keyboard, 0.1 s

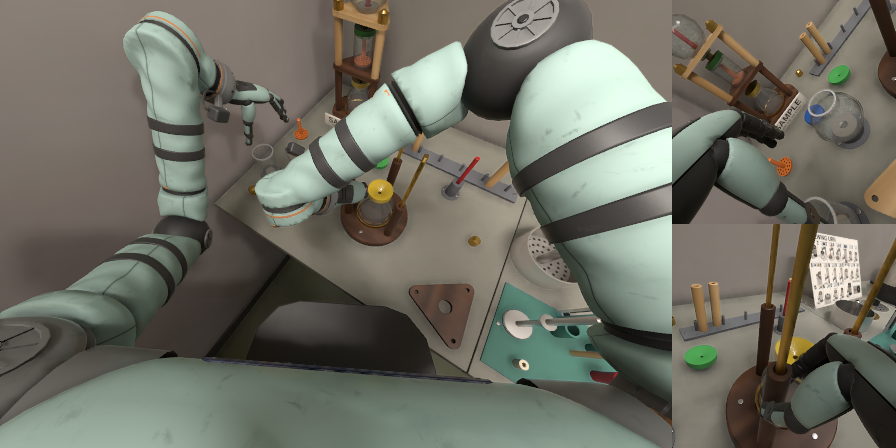R 28 418 288, 4 82 57, 100 -1 -6, 8, tips 13 25 104, 13 53 105, 5 37 53. L -154 349 400, 0 100 0, -69 0 -73, 81, tips 13 10 103, 18 -89 104, 3 -90 105. Base. Head 4 55. Camera 1322, -1 90 43, 100 1 0

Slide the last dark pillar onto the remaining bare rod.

R> z2 thumb 0 -3 1 index 0 3 1
